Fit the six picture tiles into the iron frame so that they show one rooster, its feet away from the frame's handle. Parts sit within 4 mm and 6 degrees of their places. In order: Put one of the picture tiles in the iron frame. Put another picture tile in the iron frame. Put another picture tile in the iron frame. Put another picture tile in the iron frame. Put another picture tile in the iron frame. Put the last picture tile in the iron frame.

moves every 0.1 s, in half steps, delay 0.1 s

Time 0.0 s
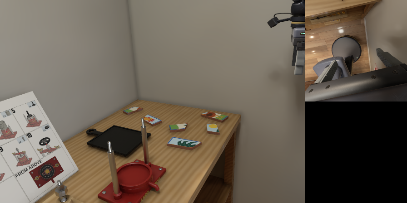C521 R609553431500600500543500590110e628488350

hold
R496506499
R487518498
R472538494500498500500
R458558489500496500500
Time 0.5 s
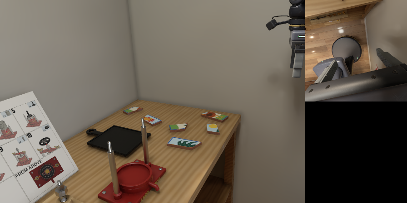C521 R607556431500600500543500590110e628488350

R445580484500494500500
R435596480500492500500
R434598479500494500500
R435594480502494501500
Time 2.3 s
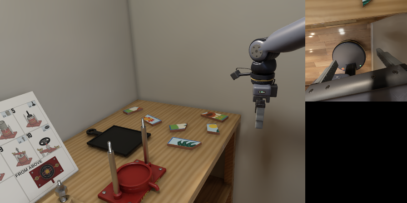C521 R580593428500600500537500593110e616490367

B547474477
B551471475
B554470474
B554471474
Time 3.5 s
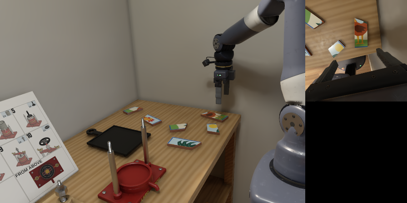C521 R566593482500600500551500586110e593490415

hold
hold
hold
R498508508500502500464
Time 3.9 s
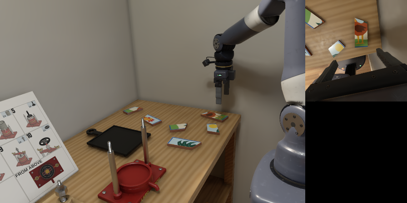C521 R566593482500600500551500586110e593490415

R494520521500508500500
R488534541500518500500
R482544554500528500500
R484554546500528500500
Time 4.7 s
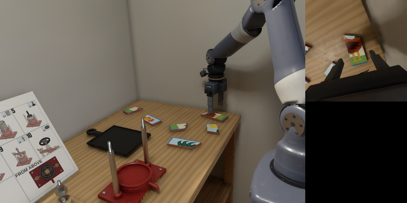C521 R562609494500600500570500572074e586497433

hold
hold
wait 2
R499512502
R499526502500502500500
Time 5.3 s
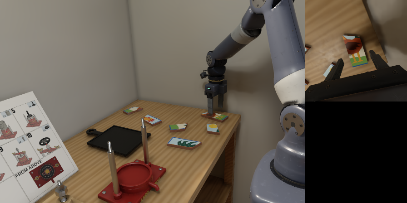C521 R562610494500600500570500572074e586498433

R499530502
R500528500500500500489
R502524501
R502516501
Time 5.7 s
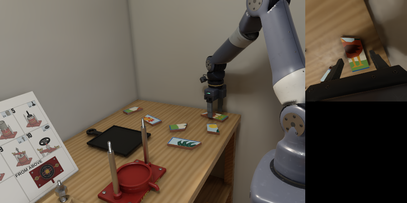C521 R561616494500600500570500571074e584500437

R501510498
hold
hold
R500498500500500500460
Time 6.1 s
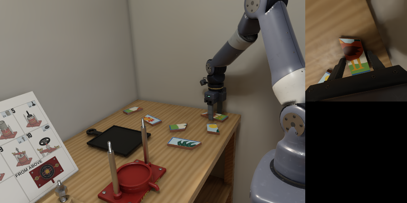C521 R561619494500600500570500571063e583501439

R500500500500500500460
R500500500500500500460
R501500498500500500490
R501500498502500501490
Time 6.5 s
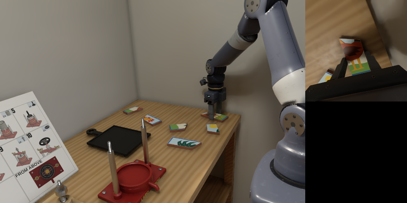C521 R561619494500600500570500571052e583501439

R501500498500500500490
hold
hold
hold
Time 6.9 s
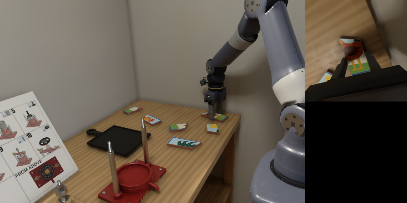C521 R561619494500600500570500571052e583501439

hold
R498484499
R493466496
R474446489
R449434477
R422442463500496500500
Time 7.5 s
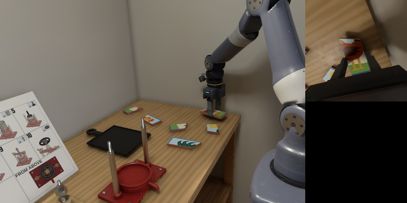C521 R559612493500600500570500571052e584499434

R403456453500494500500
R389472449500492500500
R389486449499492502500
R387494448499492502500
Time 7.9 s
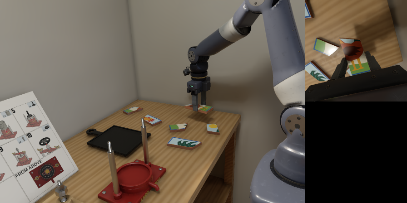C521 R539603484501600500567499574052e578496427

R386498445499492502500
R386502445501490503500
R386504445500490500500
R386502447500490500500
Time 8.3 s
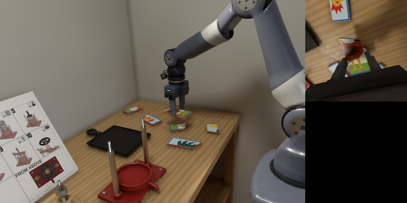C521 R515602472500600501563499578052e568499424

R386500447499490502500
R387498448499492502500
R389498449499492502500
R394500453499494502500
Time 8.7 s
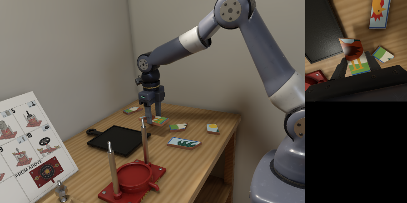C521 R489602460501600500557499582052e554505422

R403506458499496502500
R421520465
R445530475502498501500
R473530487
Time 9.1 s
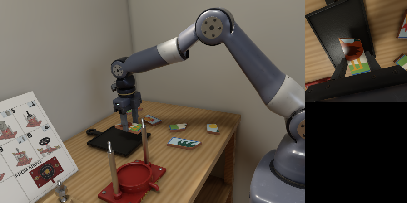C521 R468604451501600500554500584052e541515420

R491524496
R500512500499500502500
hold
hold
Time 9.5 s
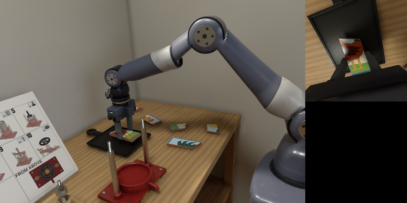C521 R464610449500600501554499584052e537519420

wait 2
R504498502
R505496503
hold
R503496499
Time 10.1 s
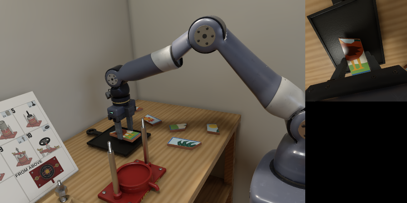C521 R464610449500600500554500584052e537519420

hold
hold
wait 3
R504500500
R505502498
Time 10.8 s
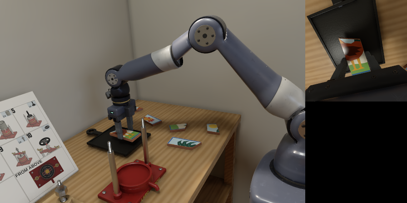C521 R464610449500600500554500584052e537519420

R504504497497500501500
R504504497
R503508499
R502512501
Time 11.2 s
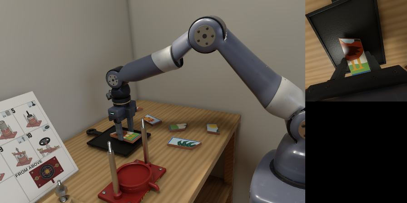C521 R465611449500600499554501584052e537519421

R502512501
R502510501
R503506499
hold
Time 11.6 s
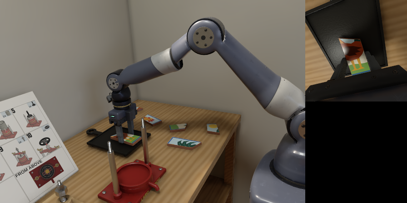C521 R465614449500600499554501584052e536520421

R503500499
hold
hold
R502500501500500500512
hold
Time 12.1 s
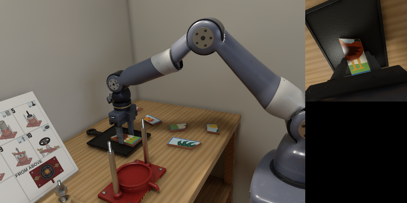C521 R465615449500600499554500584052e536520421

hold
hold
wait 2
R507480499
R516460499
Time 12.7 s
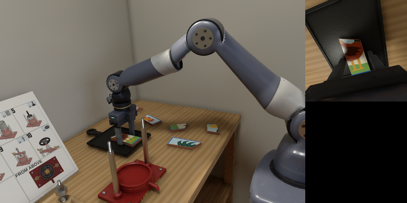C521 R464615449500600499554500584064e536520421

R546448503502508501500
R578446505502520501500
R609458510502532501500
R627476514503540499500
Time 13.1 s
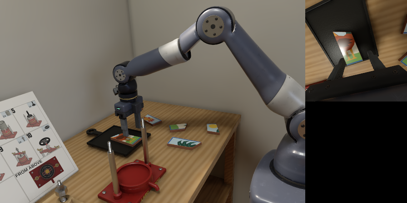C521 R473606449499600500559500580064e544511419

R633490520503548499500
R633494524503552499500
R630494527504554500500
R629496529504556500500
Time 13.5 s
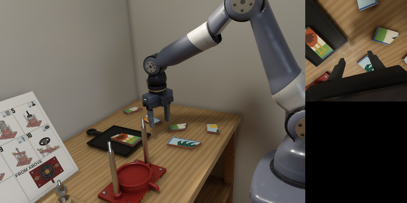C521 R501602454500600502583499556064e563499417

R629496529504554500500
R631496530504552502500
R628498531504550502500
R620504529503544499500
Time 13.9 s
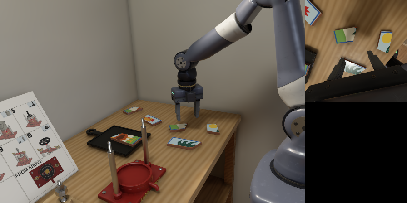C521 R529602460500600505598499518064e580492413

R596520523503532499500
R568534516503522499500
R535536511503514499500
R515532505500508500500
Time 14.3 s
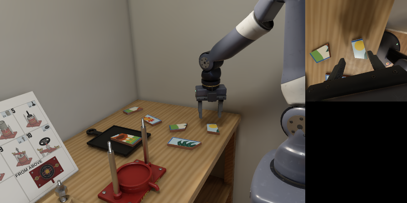C521 R550606465501600507600500492064e588490412

R505518503
R502504501
hold
hold
hold
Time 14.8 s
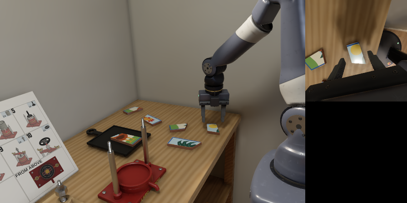C521 R552610465501600507599500489064e586491414

hold
R498500499
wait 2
R500500500
hold
R500502500
R500512500
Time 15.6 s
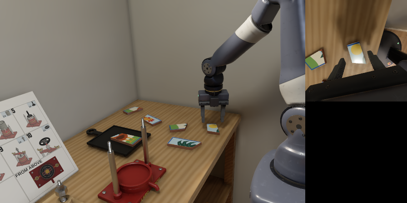C521 R551610465501600507599500489064e586491414

R500524500500502500500
R500530500
R500530500500500500490
R503524499
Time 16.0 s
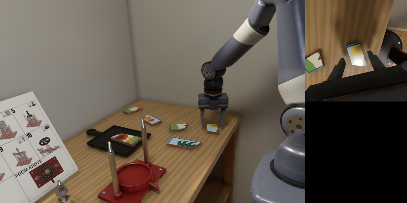C521 R551615466501600507599500488064e584492417

R503516499
R503510499
R500504500
hold
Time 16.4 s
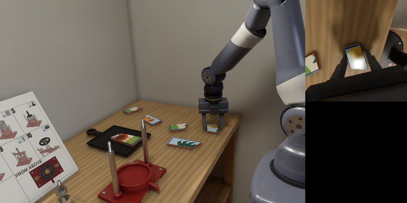C521 R551619465501600507599500488054e582493420

R500500500500500500460
R500500500500500500460
R500500500500500500460
R502498501500500500460
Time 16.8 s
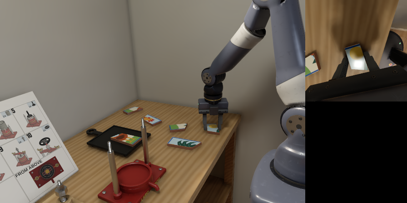C521 R551619465501600507599500488043e581494420

R502498501500500500490
R500498500502500501490
R500500500502500501490
R501500498500500500500
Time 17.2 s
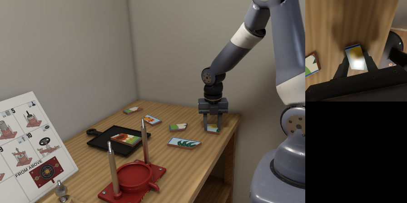C521 R551619466501600507599500488043e582494420

hold
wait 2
R500484500
R493464501
R471444499
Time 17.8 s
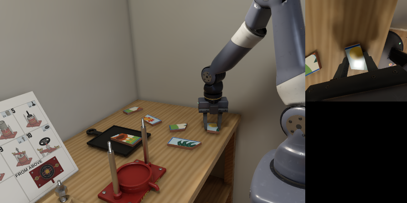C521 R551617465501600507599500488043e582493420

R445434497
R416440498500496500500
R392454497500490500500
R378472497497480501500
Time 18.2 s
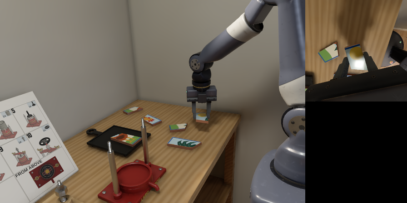C521 R537604465501600508600500490043e583492414

R375484500497470501500
R376494503497460501500
R377502503499456502500
R380506503499452502500
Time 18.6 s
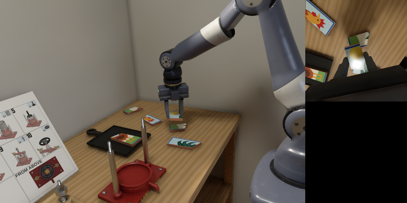C521 R510601465500600506599499515043e569497418

R381506501499450502500
R377504501499448502500
R377502499501448503500
R377500495501450503500
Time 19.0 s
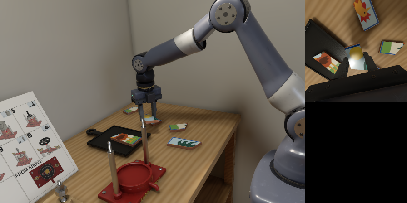C521 R483602465498600505586500551043e553507423

R382498490501454503500
R387500488501458503500
R394504487501464503500
R413518490500472500500
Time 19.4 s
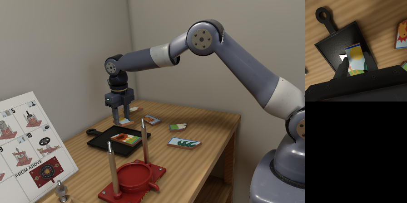C521 R457602462495600504564500576043e537522425

R439528492500482500500
R468528497501488503500
R487524498
R498512499501498503500
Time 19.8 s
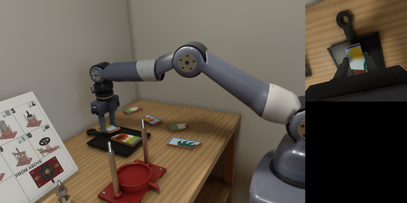C521 R445608461494600504554500584043e526537426

R502504501
hold
hold
hold
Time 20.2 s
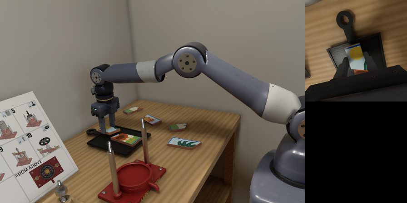C521 R445610461494600504554500584043e526537426

hold
hold
R504496500
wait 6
R503502499
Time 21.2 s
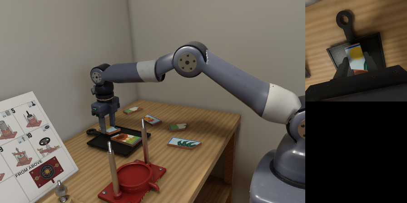C521 R445609461494600504554500584043e526537426

R503504499499498497500
R503506499
R502508501
R502508501
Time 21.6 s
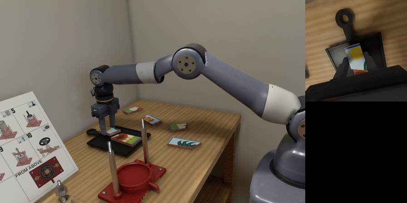C521 R445611461495600503553500585043e525538427

R502510501
R503512499
R503512499
R503506499
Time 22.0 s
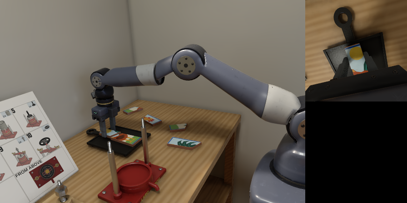C521 R445614461495600503553500585043e525539427

R502504501
hold
hold
hold
R503498499500500500512
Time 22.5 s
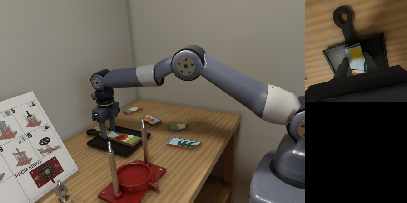C521 R445615461495600503553500585043e525540427

hold
hold
hold
hold
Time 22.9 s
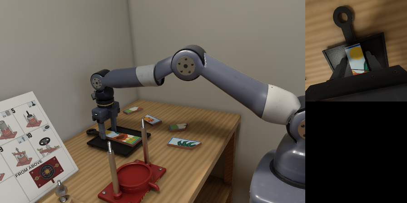C521 R445615461495600503553500585055e525540427

hold
R505484503500502500500
R512466508500504500500
R529448528498508499500
R550444547496512498519
R575456569495518497500
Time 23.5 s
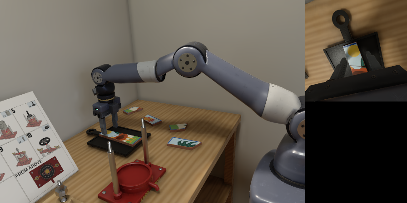C521 R448609463496600503555500583055e527536428

R590472579494522495500
R599484579492524494500
R605488575495524493500
R603492572495522493500
